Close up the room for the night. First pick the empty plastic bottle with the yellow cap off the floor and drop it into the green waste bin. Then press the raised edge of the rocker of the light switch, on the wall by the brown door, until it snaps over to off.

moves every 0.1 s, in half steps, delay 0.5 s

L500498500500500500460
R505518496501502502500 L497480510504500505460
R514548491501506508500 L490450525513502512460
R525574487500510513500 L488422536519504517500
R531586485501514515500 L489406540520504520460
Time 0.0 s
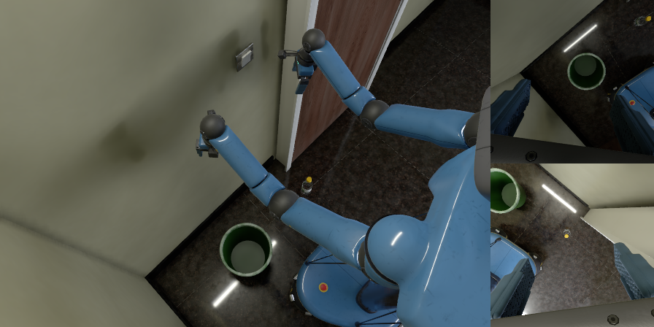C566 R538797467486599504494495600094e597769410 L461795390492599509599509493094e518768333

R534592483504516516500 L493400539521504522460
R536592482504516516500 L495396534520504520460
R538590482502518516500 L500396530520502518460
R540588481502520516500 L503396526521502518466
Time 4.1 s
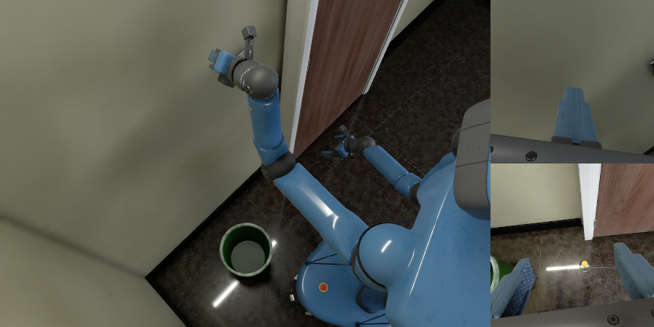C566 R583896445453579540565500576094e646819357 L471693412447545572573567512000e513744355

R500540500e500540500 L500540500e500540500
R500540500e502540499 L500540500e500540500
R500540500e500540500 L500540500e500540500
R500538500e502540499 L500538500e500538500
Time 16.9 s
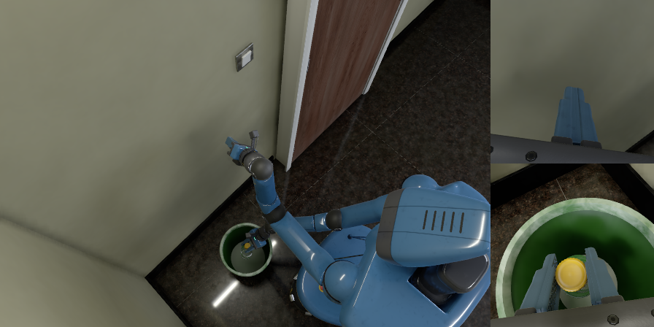C566 R477994346439573469455500589032e586918362 L471811412447545572573567512000e513862355

hold
hold
hold
hold
R508492504500500500540
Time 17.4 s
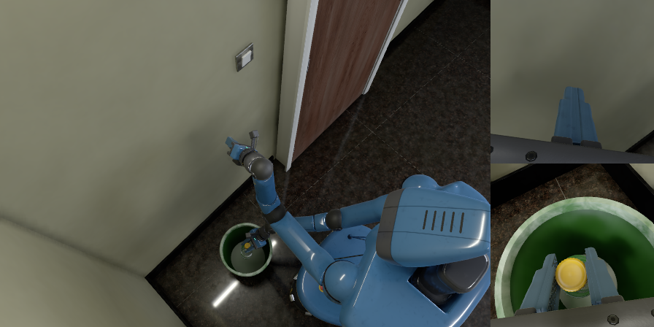C566 R478994346439573470455500589032e586918362 L471811412447545572573567512000e513862355

R523472511500500500540
R539454518500500500532
R552438526
R555434529
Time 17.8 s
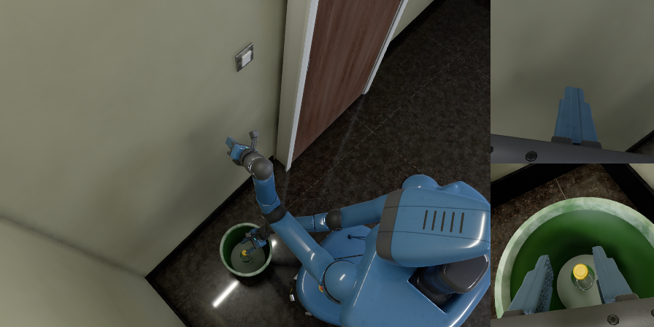C566 R477994346439573470455500589048e586918362 L471811412447545572573567512000e513862355

R548442525
R533460515
R515480507
hold
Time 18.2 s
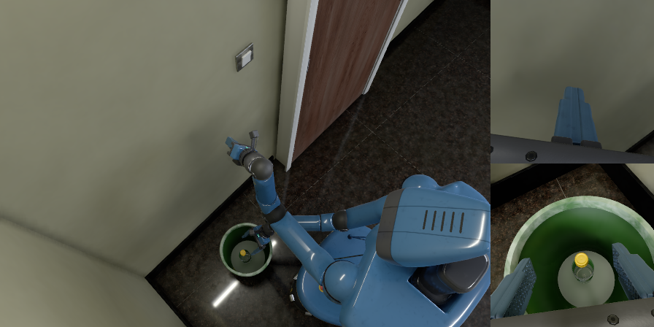C566 R484987349439573470455500589094e595925362 L471811412447545572573567512000e513862355

hold
hold
hold
hold
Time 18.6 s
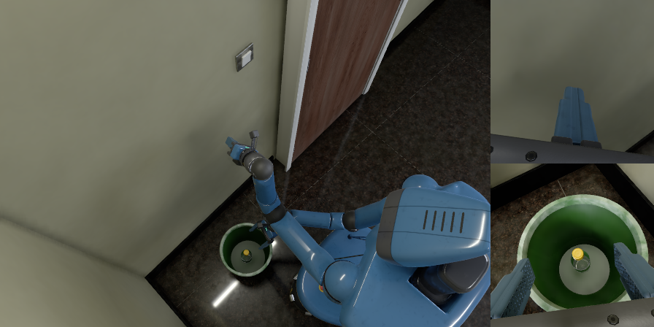C566 R493976354439573470455500589093e608931364 L471811412447545572573567512000e513862355

hold
E493493
E470471
E439440
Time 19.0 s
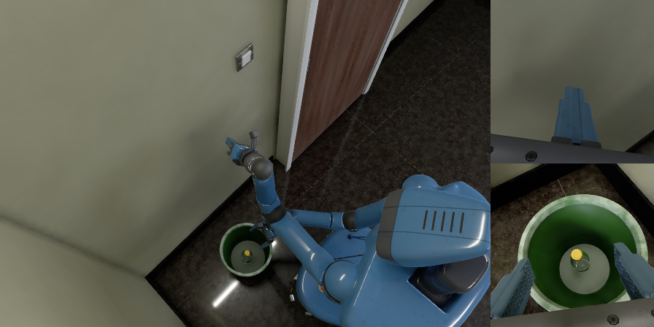C566 R493976354439573470455500589093e608931364 L471811412447545572573567512000e513862355

E412414
E403405
E416417
E446447
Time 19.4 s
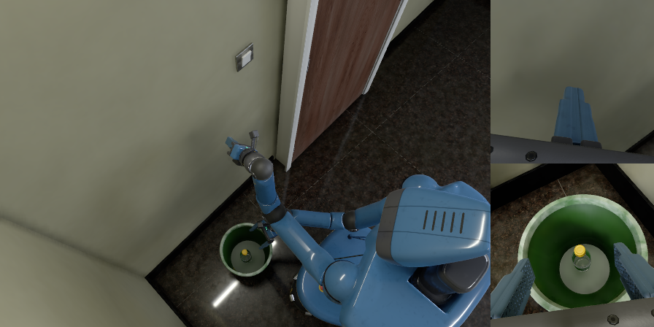C566 R493976354439573470455500589093e608931364 L471811412447545572573567512000e513862355

hold
hold
hold
hold
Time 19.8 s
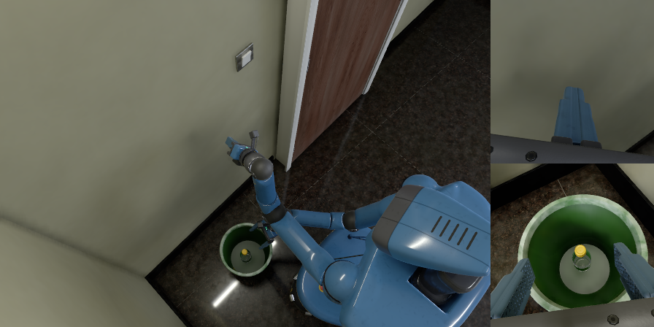C566 R493976354439573470455500589093e608931364 L471811412447545572573567512000e513862355

hold
hold
hold
hold
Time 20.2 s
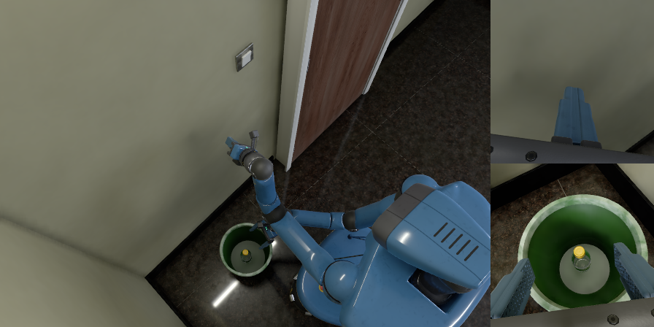C566 R493976354439573470455500589093e608931364 L471811412447545572573567512000e513862355

hold
hold
R500496500 L500496500
R500488500e500490500 L500488500e500488500
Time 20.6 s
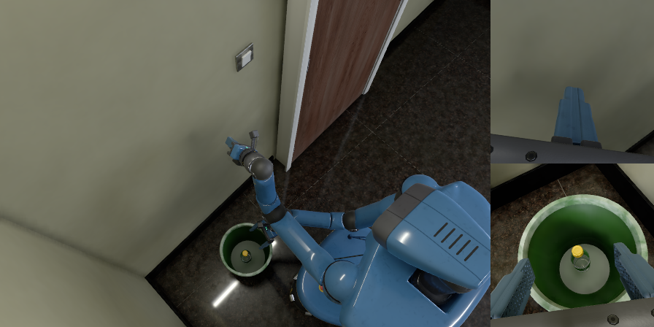C566 R493976354439573470455500589093e608931364 L471811412447545572573567512000e513862355

R500478500e500478500 L500478500e500478500
R500470500e500468500 L501468498e500470500
R500464500e500462500 L501462498e500462500
R500454500e500460500 L501454498e502454501
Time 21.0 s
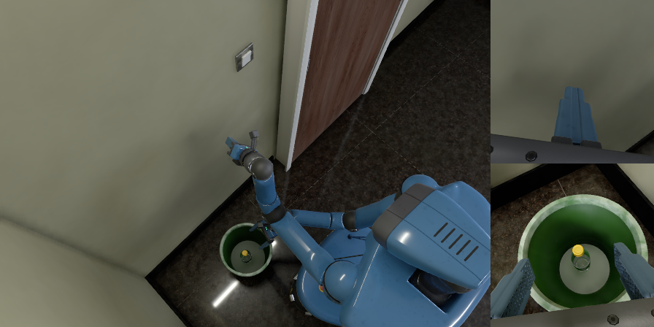C566 R493976354439573470455500589093e608931364 L471811412447545572573567512000e513862355

R500450500e500460500 L502450501e500450503
R503452500e500460500 L502452501e502454501
R500458500e500460500 L500458500e500460500
R500462500e500460500 L500462500e500462500
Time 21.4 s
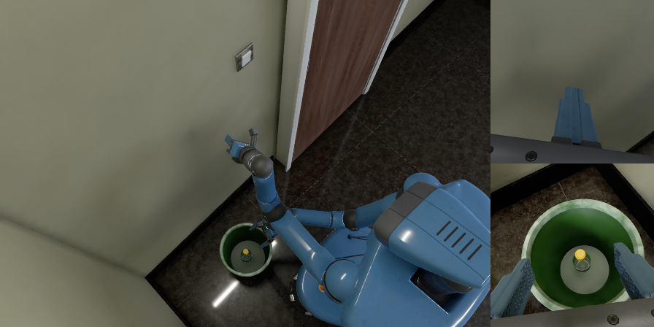C566 R493970354439573470455500589093e608927364 L471806412447545572573567512000e513858355

R500460500e500460500 L500462500e500460500
R500458500e500460500 L501458498e500458500
R500460500e500460500 L501460498e500460500
R500458500e500460500 L500460500e500460500
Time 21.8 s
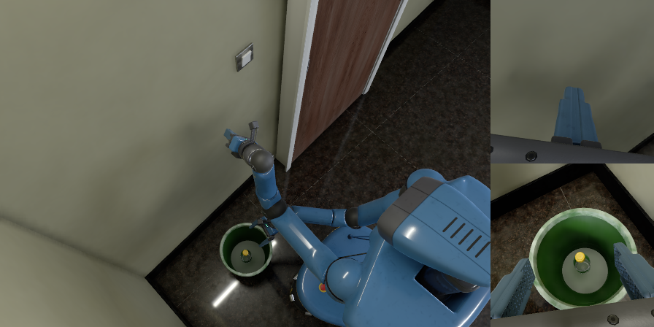C566 R493960354439573470455500589093e608918364 L471795412447545572573567512000e513847356

R500460500e500460500 L500460500e500460500
R500460500e500460500 L500458500e500458500
R500460500e500460500 L500460500e500460500
R500462500e500460500 L501462498e500462500
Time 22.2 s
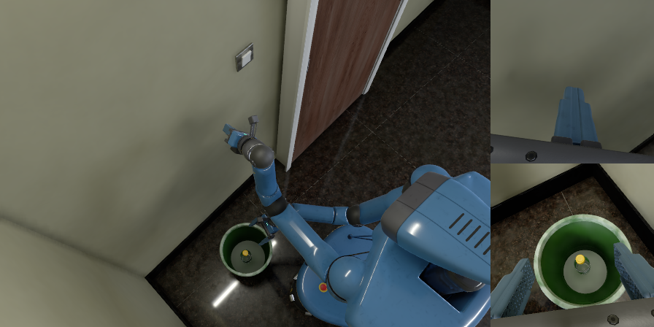C566 R493951354439573470455500589093e608909364 L471786412447545572573567512000e513838356

R500460500e500460500 L501462498e500462500
R501458498e500460500 L500458500e500458500
R501458498e500460500 L500458500e500458500
R500460500e500460500 L500460500e500460500
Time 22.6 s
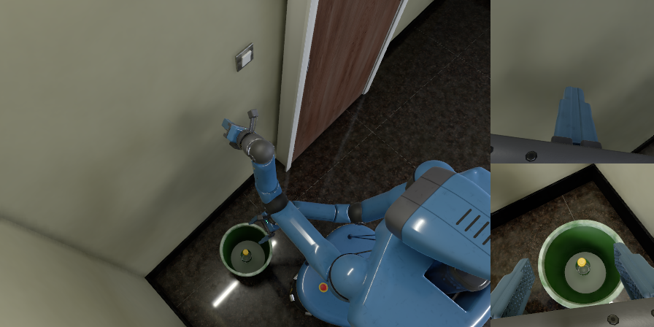C566 R493941354439573470455500589093e608898364 L471776412447545572573567512000e513827356

R500462500e500460500 L500462500e500462500
R500460500e500460500 L500460500e500460500
R500460500e500460500 L501460498e500460500
R500460500e500460500 L501460498e500460500
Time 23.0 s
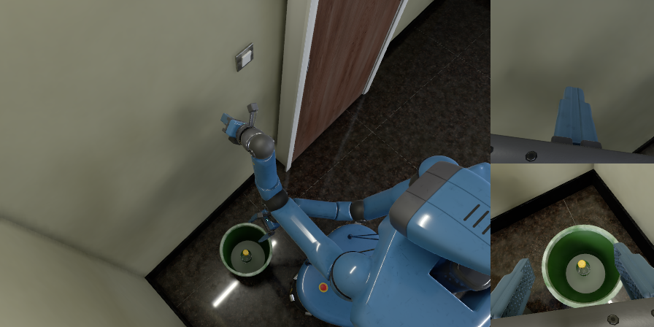C566 R493933354439573470455500589093e608891364 L471768412447545572573567512000e513821356

R500460500e500460500 L500458500e500460500
R500462500e500460500 L500460500e500460500
R500468500e500460500 L501468498e501468498
R500476500e500466500 L501478498e501478498
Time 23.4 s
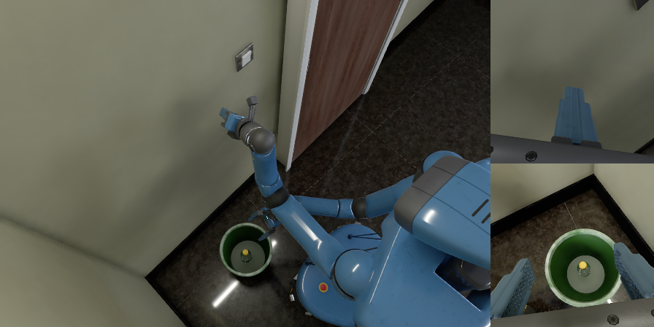C566 R493924354439573470455500589093e608882364 L471759412447545572573567512000e513812356

R501486498e500482500 L500488500
hold
hold
hold
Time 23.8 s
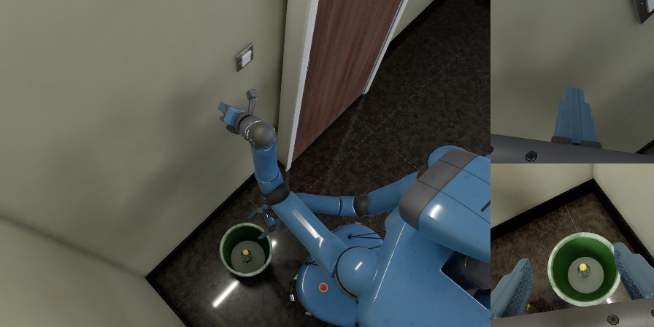C566 R493916354439573470455500589093e608873364 L471751412447545572573567512000e513803356

hold
hold
hold
hold
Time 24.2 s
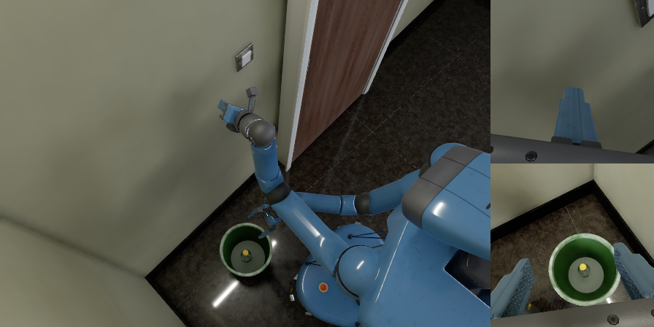C566 R493913353439573470455500589093e608869364 L471749412447545572573567512000e513800355

hold
hold
hold
hold
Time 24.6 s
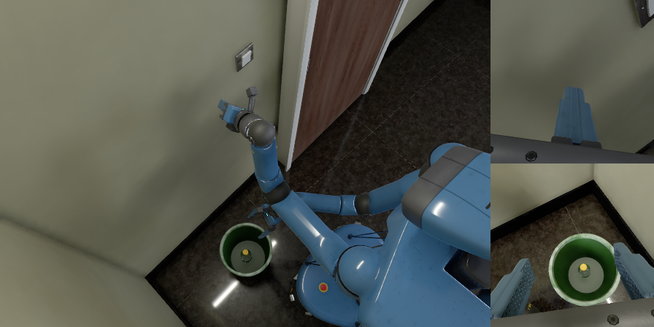C566 R493913353439573470455500589093e608869364 L471749412447545572573567512000e513800355

hold
hold
hold
hold
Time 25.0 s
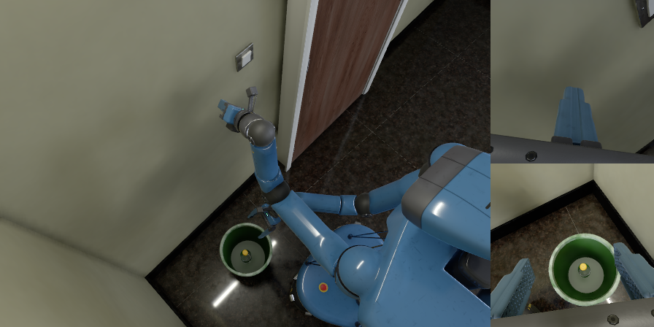C566 R493913354439573470455500589093e608869364 L471749412447545572573567512000e513800355

L494464519507500504500
L489428538515500510500
L492410546518500513500
L497406550521500513500
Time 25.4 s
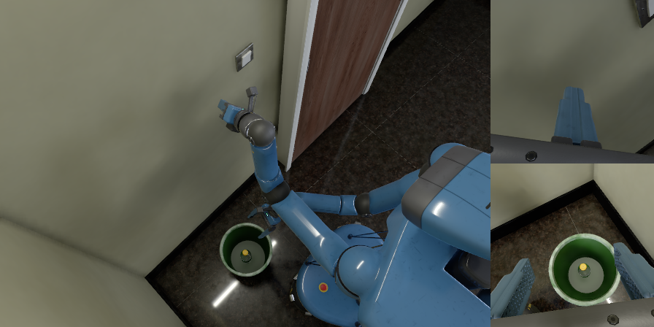C566 R493913354439573470455500589093e608869364 L471749412447545572573567512000e513800355

L507404553521502513500
L517410557518504510500
L536424562513506506500
L551446567507506504500
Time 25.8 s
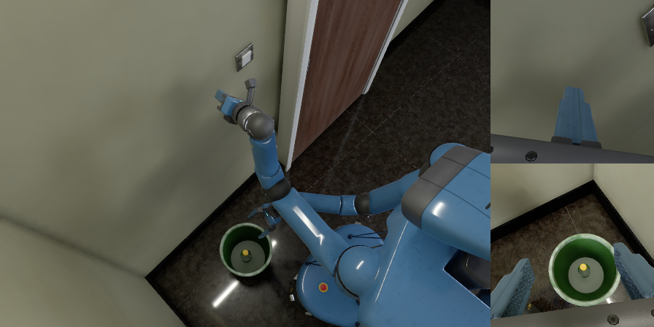C566 R493913353439573470455500589093e608869364 L469736419444536575569570518000e514792357

L561488570498506499500
L565528569491508492500
L557562559483506489500
L548580549481504489500
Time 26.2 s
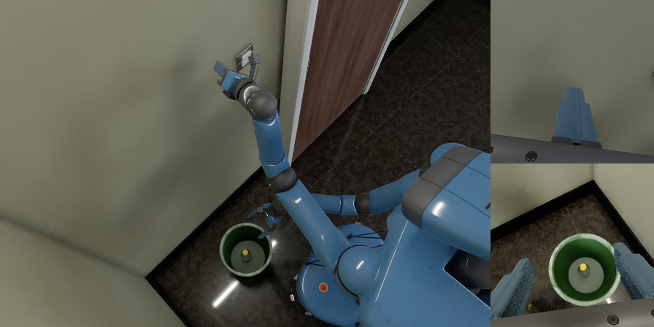C566 R493913353439573470455500589093e608869364 L471719430444523580565572525000e518782360

L539592541479504487500
R500500500 L533596536479504487500
L527598531479502490500
L523600525478500492500
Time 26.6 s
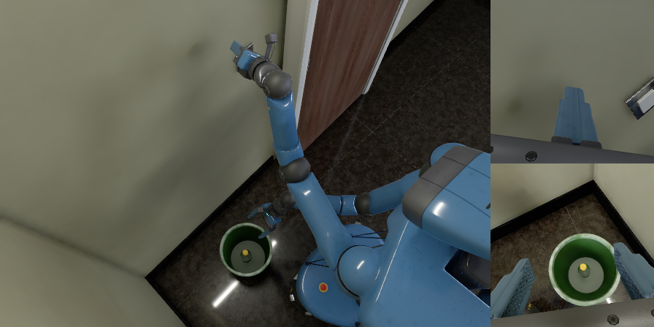C566 R493913354439573470455500589093e608869364 L486722446450530581569570517000e530776366

L517594520481500492500
L513580516485500493500
L506546508490500497500
L502514501
